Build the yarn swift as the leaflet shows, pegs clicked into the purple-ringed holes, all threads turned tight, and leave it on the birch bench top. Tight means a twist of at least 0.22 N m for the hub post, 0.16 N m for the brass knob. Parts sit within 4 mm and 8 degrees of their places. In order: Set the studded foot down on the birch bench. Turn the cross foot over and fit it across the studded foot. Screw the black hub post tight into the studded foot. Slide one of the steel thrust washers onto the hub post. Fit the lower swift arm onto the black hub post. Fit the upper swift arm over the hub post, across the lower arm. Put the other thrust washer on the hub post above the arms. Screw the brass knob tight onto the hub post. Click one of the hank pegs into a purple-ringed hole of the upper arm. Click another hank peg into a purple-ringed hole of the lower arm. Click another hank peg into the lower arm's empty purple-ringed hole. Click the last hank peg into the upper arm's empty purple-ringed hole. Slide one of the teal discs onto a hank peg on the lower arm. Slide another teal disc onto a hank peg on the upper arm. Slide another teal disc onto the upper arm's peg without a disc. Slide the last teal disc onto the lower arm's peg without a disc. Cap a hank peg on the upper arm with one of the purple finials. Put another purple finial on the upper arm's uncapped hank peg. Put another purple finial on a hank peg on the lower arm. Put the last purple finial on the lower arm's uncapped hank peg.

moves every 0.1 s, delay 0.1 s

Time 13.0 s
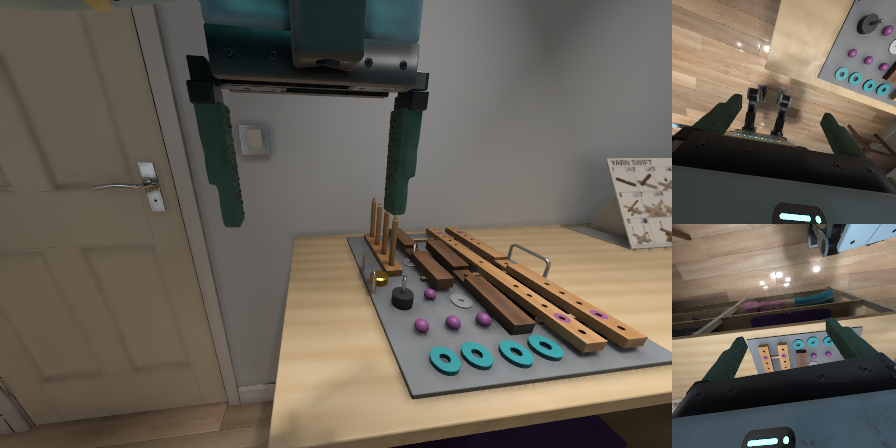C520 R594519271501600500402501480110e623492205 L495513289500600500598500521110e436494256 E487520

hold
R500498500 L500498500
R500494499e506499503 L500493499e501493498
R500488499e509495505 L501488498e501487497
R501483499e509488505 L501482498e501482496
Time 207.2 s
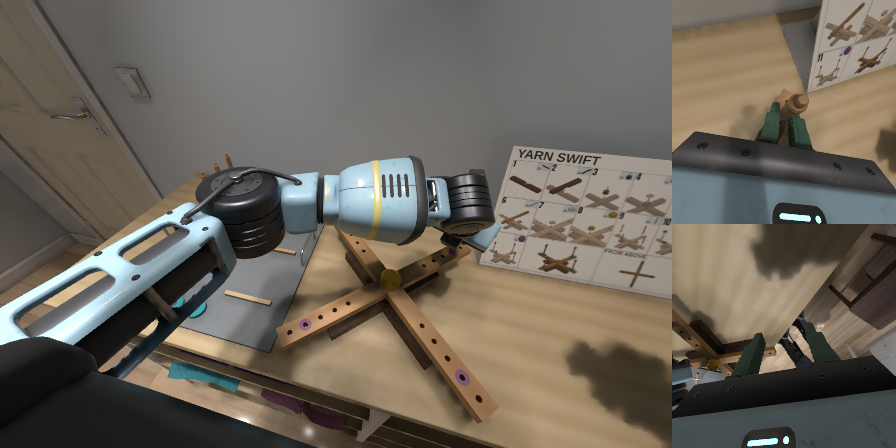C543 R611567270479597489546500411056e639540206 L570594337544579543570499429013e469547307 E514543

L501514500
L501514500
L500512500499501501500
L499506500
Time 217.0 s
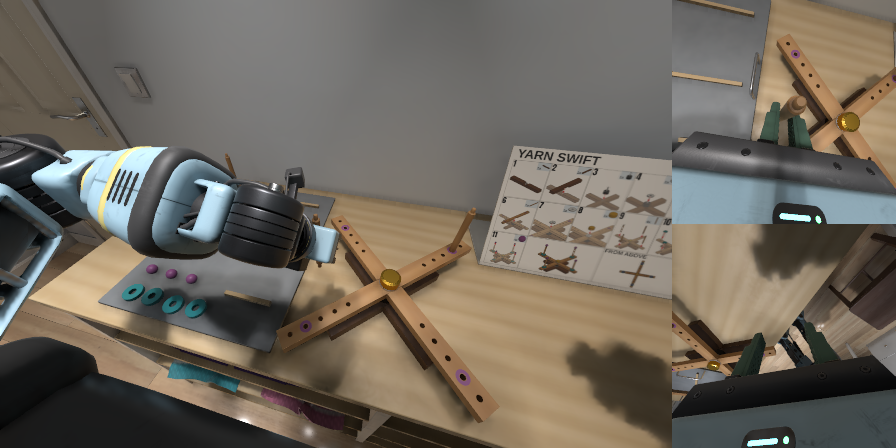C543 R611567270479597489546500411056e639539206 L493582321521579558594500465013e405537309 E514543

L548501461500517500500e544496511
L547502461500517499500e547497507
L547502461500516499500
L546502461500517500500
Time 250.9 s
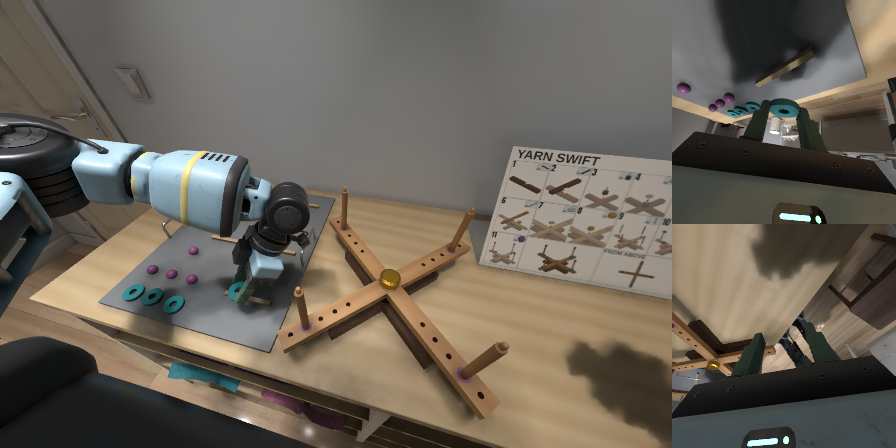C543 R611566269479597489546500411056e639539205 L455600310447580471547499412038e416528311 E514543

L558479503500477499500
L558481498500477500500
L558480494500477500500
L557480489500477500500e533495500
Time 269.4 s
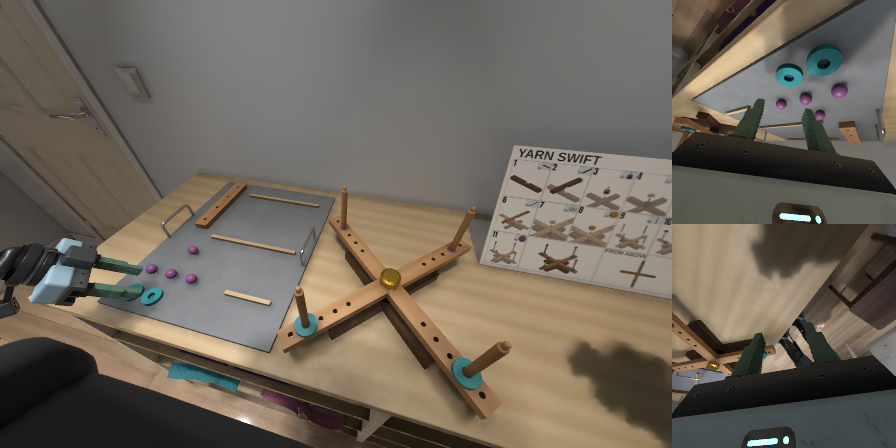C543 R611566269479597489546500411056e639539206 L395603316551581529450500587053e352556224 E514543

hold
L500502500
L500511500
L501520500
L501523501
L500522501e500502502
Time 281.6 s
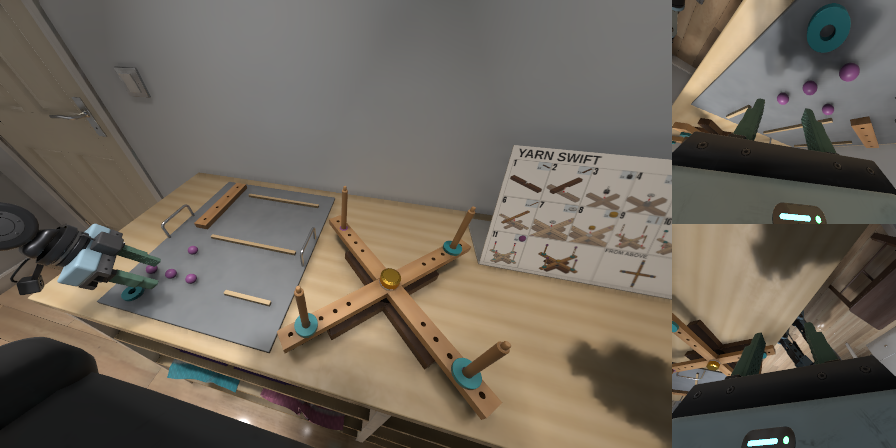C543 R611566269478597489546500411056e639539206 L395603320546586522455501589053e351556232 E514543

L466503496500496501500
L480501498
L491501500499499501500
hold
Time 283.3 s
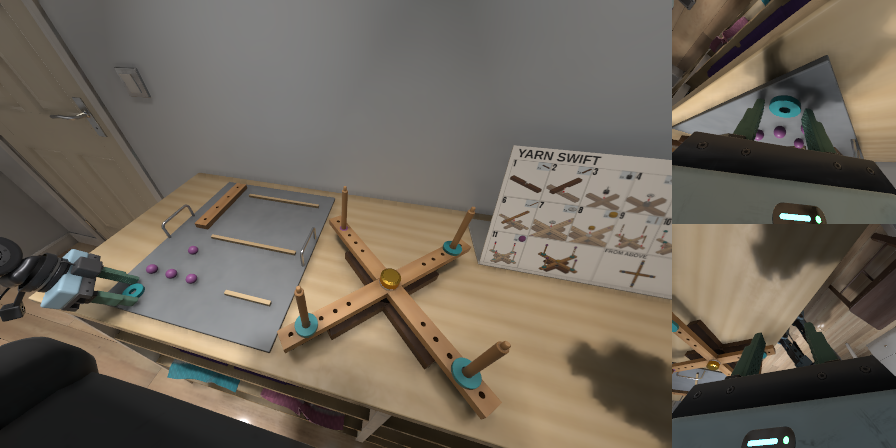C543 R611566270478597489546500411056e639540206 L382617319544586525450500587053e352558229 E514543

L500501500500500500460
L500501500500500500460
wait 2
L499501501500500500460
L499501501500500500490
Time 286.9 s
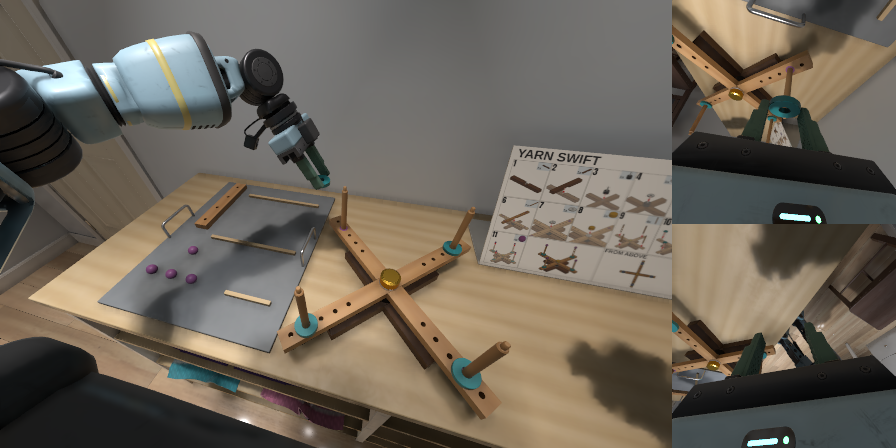C543 R611567270479597489546500411056e639540206 L495566358549586488525500597041e415519309 E514543

L506497503
hold
hold
hold
hold
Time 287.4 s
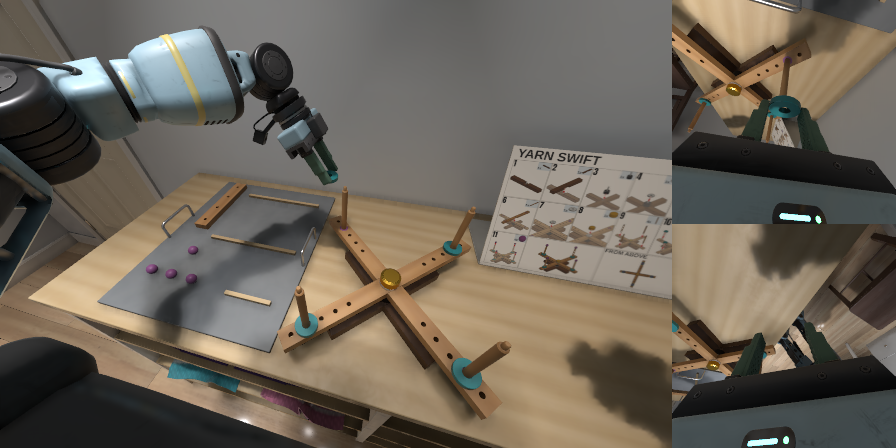C543 R611566269479597489546500411056e639539206 L496566359549586488526499597041e417520309 E514543

L510503497499500501500
L520506495
L523508495499500501500
L518508496499500500500
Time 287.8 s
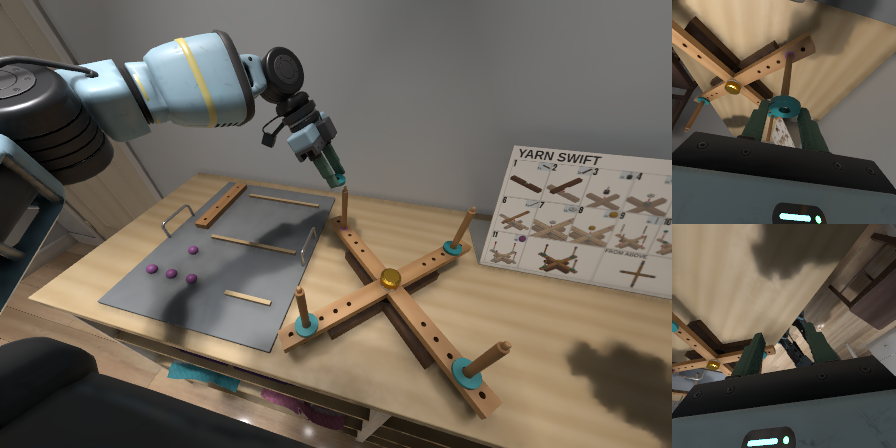C543 R611566269478597489546500411056e639539206 L503568357548587487526501597041e421520310 E514543

L510510497
L503512499
L500512500
L500511500
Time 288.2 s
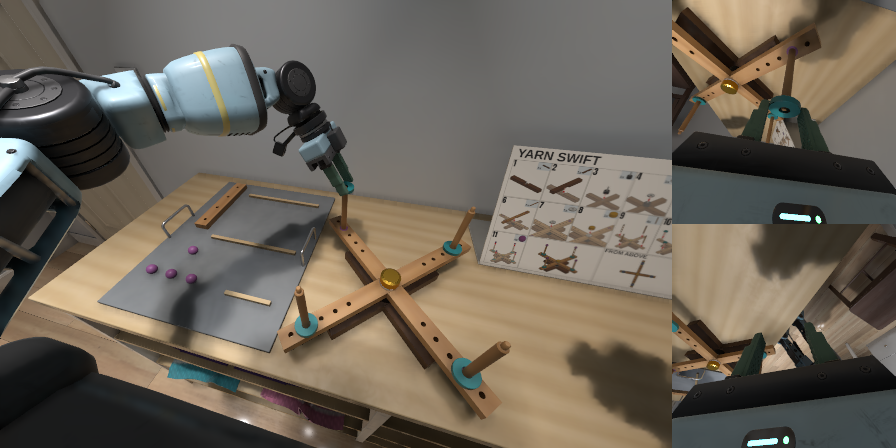C543 R611566269479597489546500411056e639539206 L505572356548586486526501597041e423522311 E514543

L500507500
hold
hold
L500512500
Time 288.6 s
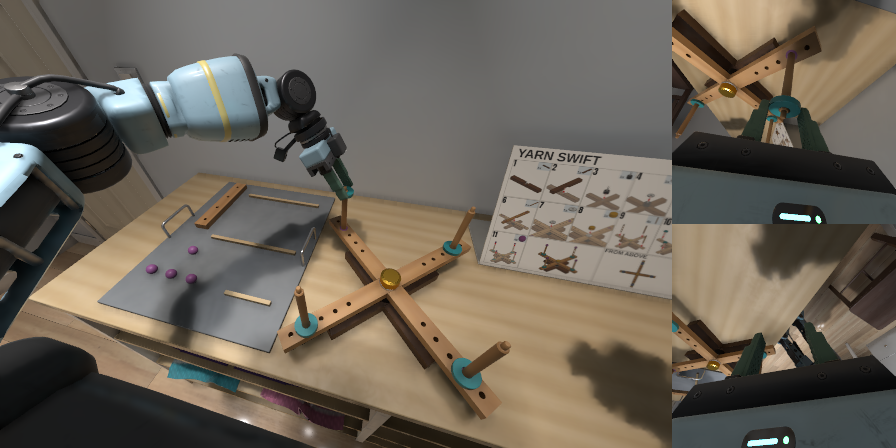C543 R611566269479597489546500411056e639539206 L505574356548586486526501597041e423524311 E514543

L500524500e500508502
L500534500e499512502
L500536500e500515503
L499538500
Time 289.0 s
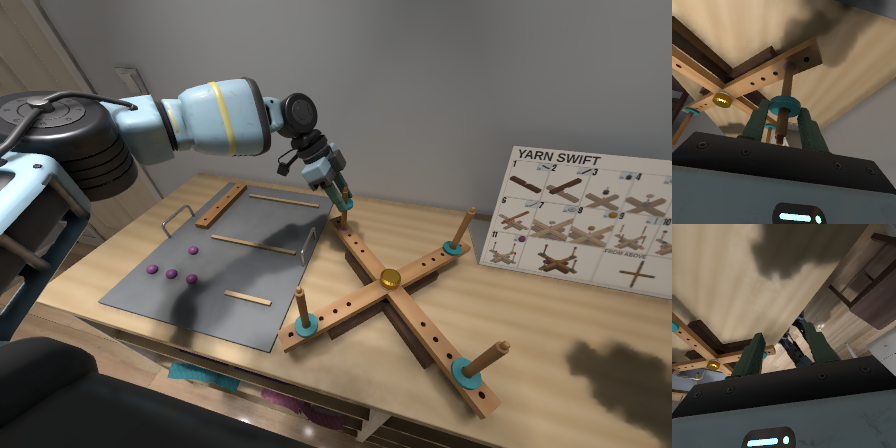C543 R611567270479597489546500411056e639539206 L505585356548587486526501596041e423527312 E514543

L499532501
L500524500
L500518500
L500514500
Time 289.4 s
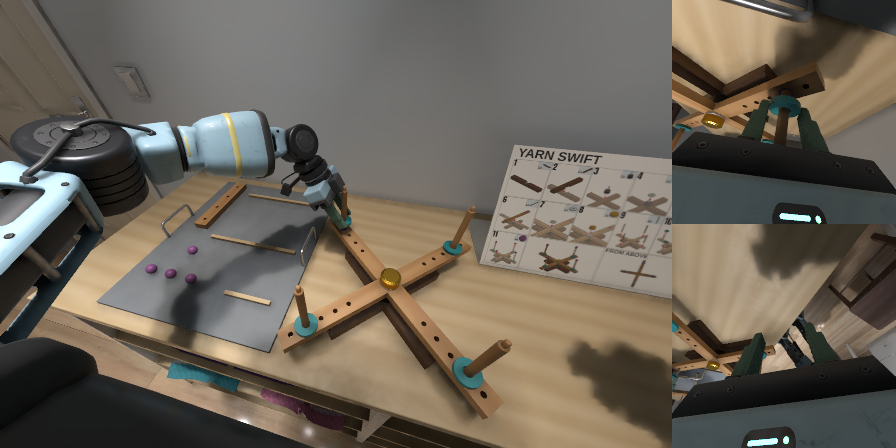C543 R611566269479597489546500411056e639539206 L505598356548586486526501596041e423535313 E514543

L500513500
L500508500
hold
hold
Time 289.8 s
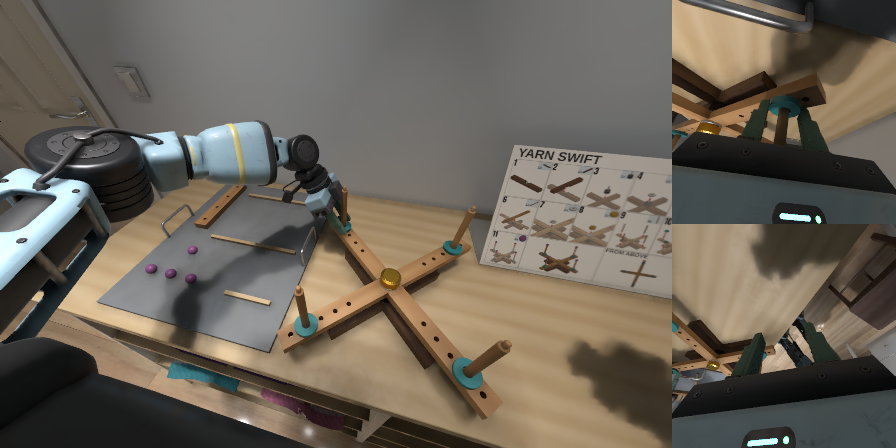C543 R611566269479597489546500411056e639539206 L505602356548586486526501597041e423537313 E514543

L500499500500500500512
hold
hold
hold
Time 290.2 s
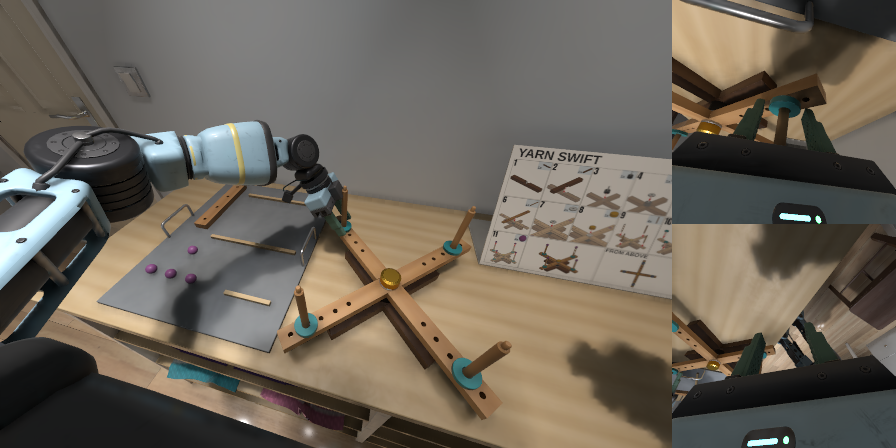C543 R611566269478597489546500411056e639539206 L505601356548586486526501597053e423536313 E514543

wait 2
L491488502
L481478502500499500487
L465482495500496500500e464484490
L452495486500493500500e449486484
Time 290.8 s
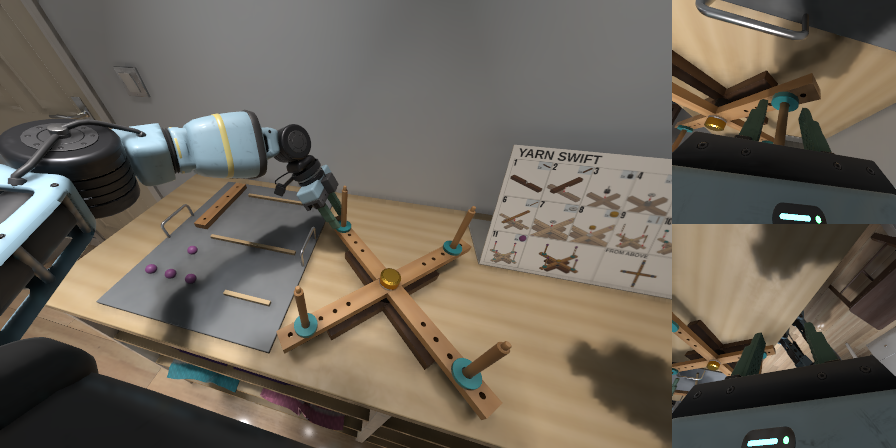C543 R611566269478597489546500411056e639539206 L500596356548586487525501597040e419534312 E514543

L445503481500491500500e442492479
Re500498499 L445506480500490500500e443496475
L445507480499490500500e445500471
Re501497499 L445504481500491500500e449500467
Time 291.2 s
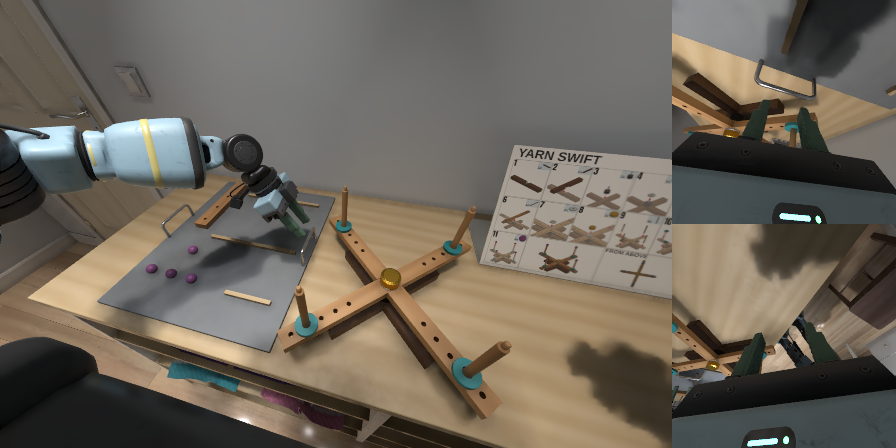C543 R611566270478597489546500411056e639539206 L474597348550586495509500600040e390531301 E514543

L444508479500491500500e453504464
L444506479500491500500
L444505480500490500500
L445507480499490501500
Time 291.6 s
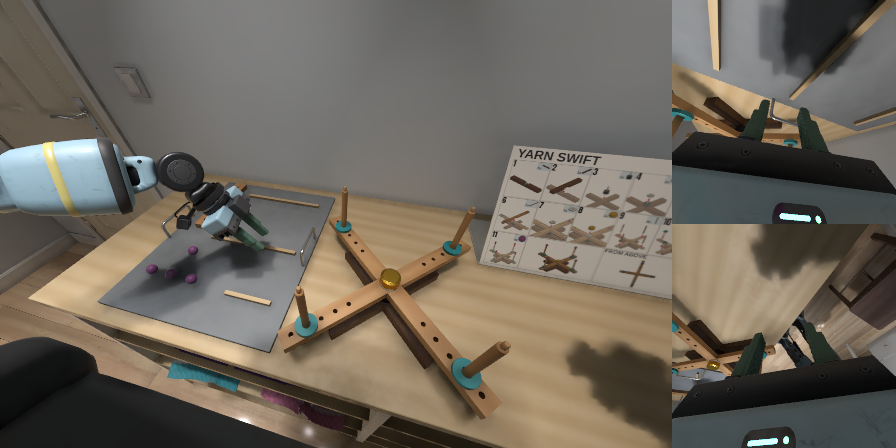C543 R611566270478597489546500411056e639539205 L449600339551586503495500600040e370534284 E514543

L444507480499491501500
L445507480500491500500
L446506481500491500500
L451505483500492501500
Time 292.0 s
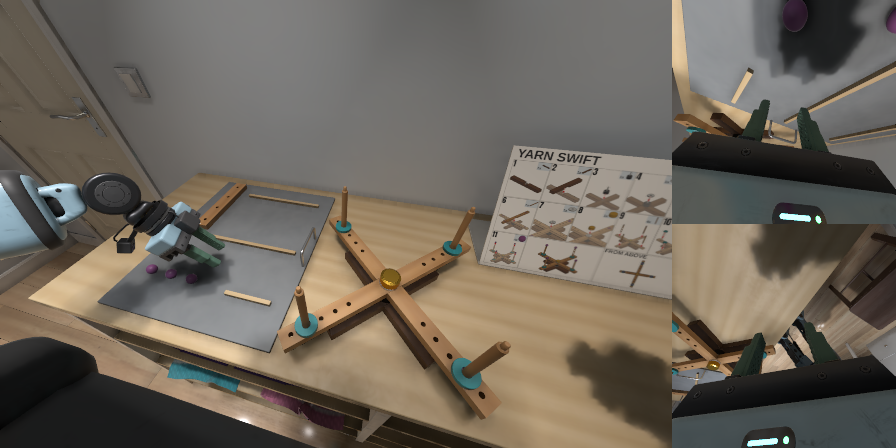C543 R611567270478597489546500411056e639539205 L426603330550586510481500598040e356543262 E514543

L464504487500494501500
L477503492500496500500
L489501497
hold
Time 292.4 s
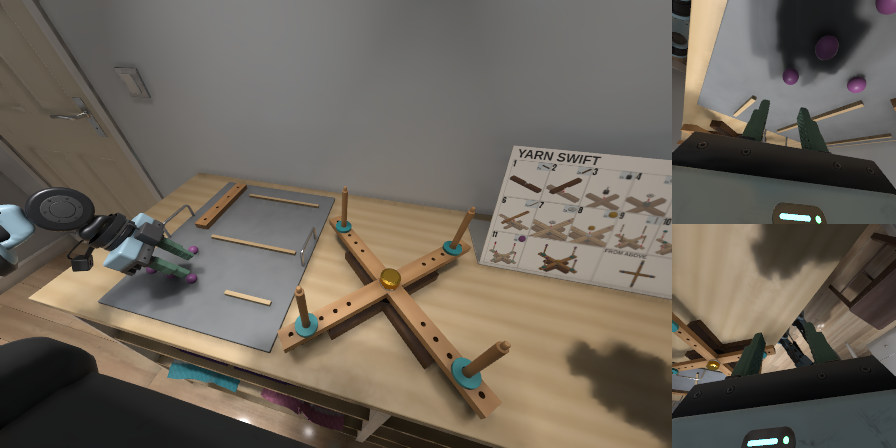C543 R611567270478597489546500411056e639539205 L414604327549586513474500597040e353547252 E514543

hold
hold
hold
L498511500499500500500
L497522500
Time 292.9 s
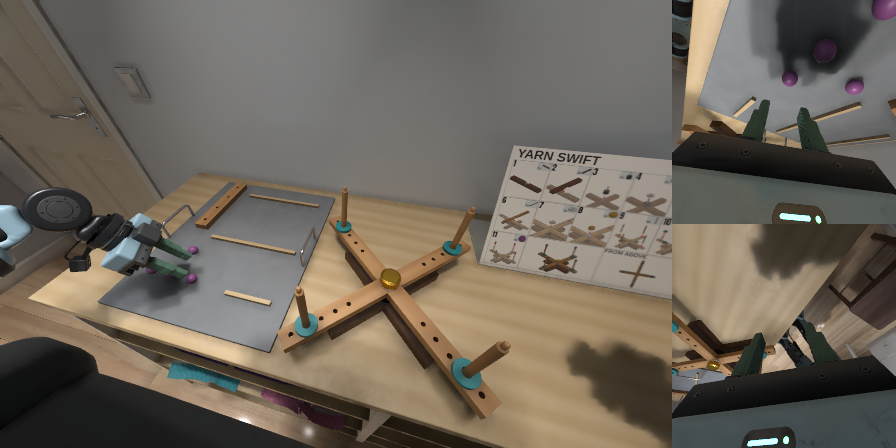C543 R611567270478597489546500411056e639539205 L414604327549586513475500597040e353547251 E514543

L497525500
L498522500
L499520500
L500518500
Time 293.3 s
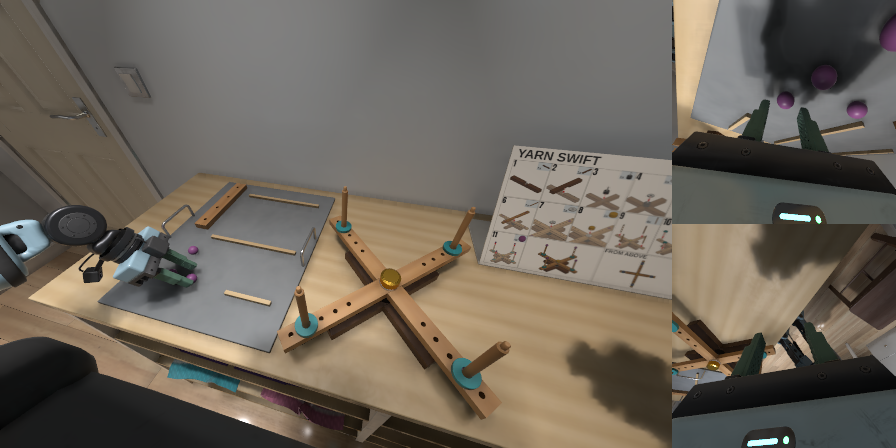C543 R611566270479597489546500411056e639539205 L413614327549586512475501597040e353547253 E514543

L501511500
hold
L500503500499500501460
hold
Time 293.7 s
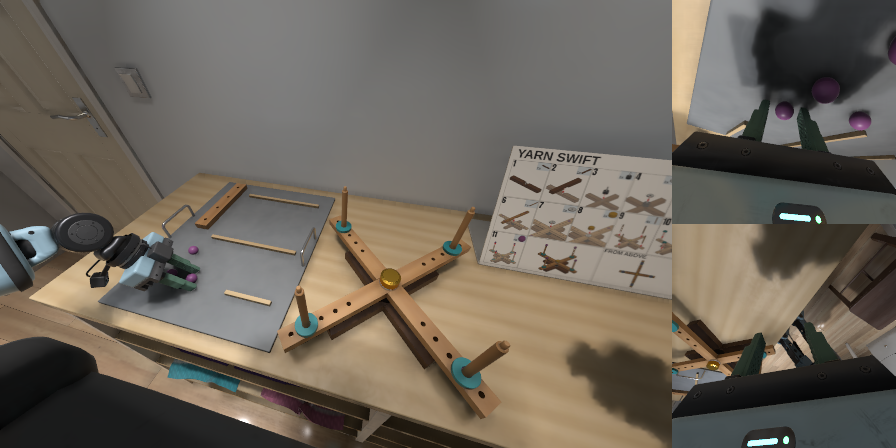C543 R611567270478597489546500411056e639539206 L413618327548587512475501597037e354546255 E514543

hold
hold
hold
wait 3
L504490497500501500500
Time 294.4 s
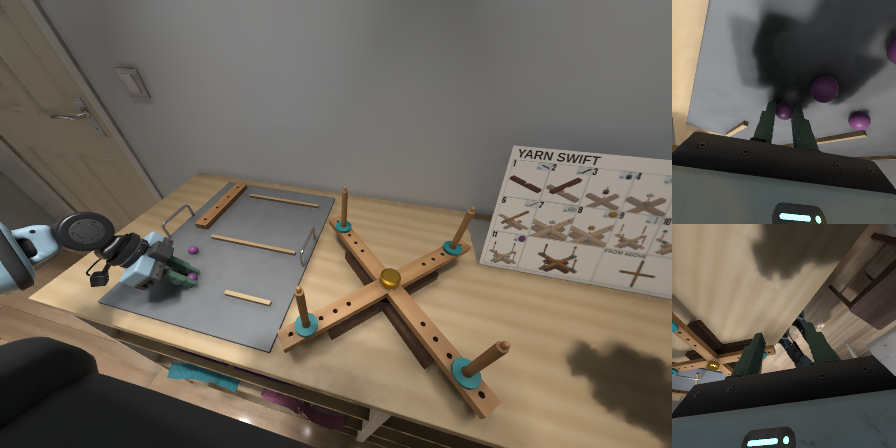C543 R611567270478597489546500411056e639539206 L413618327548587512475501597023e354546255 E514543

L511476494500504500500
L525468490500510500500
L538469484500516500500
L544470481500519500500
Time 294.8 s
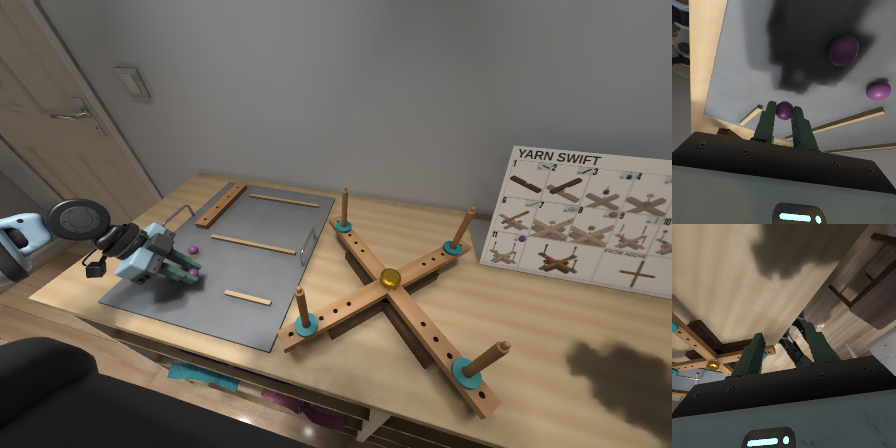C543 R611566270479597489546500411056e639539206 L423606322549587505488501599023e354545256 E514543

L544470480499519500500
L544470480499519500500
L544471481500519500500
L544471481500519500500
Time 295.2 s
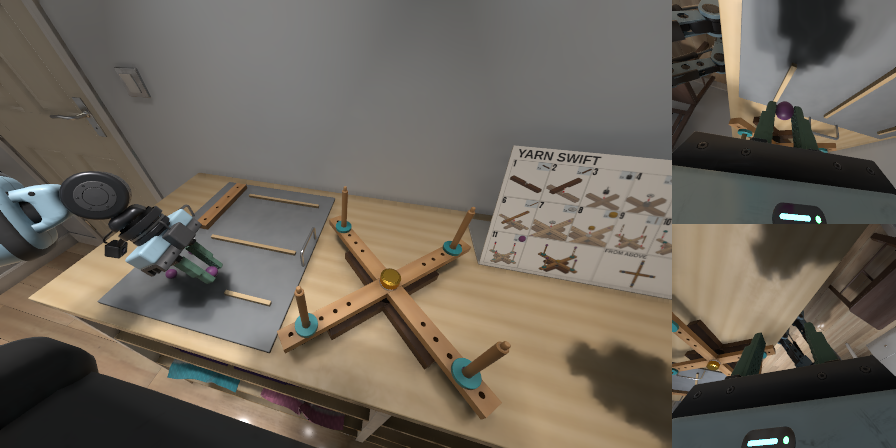C543 R611566270479597489546500411056e639539205 L439595315549587493513501599023e357542264 E514543

L544470480500519499500
L543470480500519499500e523478533
L543471481500519500500e526475534
L543471481500519500500e532475535
